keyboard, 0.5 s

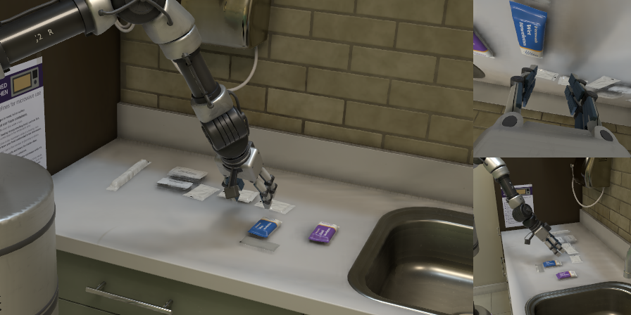R 70 704 1597, 28 78 56, -90 0 44, 66. Camera 768, 2 36 93, 100 -5 0

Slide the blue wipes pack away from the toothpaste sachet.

> d17 s32 q1
